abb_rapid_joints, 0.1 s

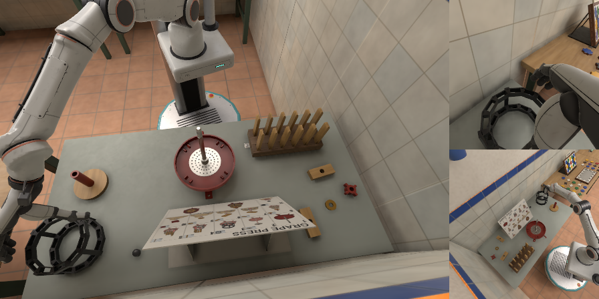R joints 47 59 53 -16 33 42, 683 -634 145, 40 10 -91, 11 -99 -6, 136, tips 21 -43 158, 30 175 158, 6 175 159, -18 176 154, -42 171 126. Torso joints 501. Base. Camera 945 -193 806, -44 19 -88, 39 92 0
MoveAbsJ [47.5,58.9,53.2,-16.3,32.6,42.5], vmax, fine, tool0;
g_MoveTo 136.3;
Set_thumb [21.2,-42.8,157.6];
Set_index [30.0,174.8,157.9];
Set_middle [5.9,175.0,158.8];
Set_ring [-18.2,176.0,154.0];
Set_little [-41.5,171.5,125.8];
Set_torso [501.3];
Set_base [0.0,0.0,0.0];

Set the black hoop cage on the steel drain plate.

MoveAbsJ [47.1,60.7,50.2,-18.2,33.8,44.1], vmax, fine, tool0;
Set_thumb [21.3,-43.1,157.4];
Set_index [30.0,174.2,157.7];
Set_middle [5.9,175.2,158.7];
Set_ring [-18.1,176.0,154.1];
Set_little [-41.1,171.0,126.0];
Set_base [0.0,0.2,0.0];
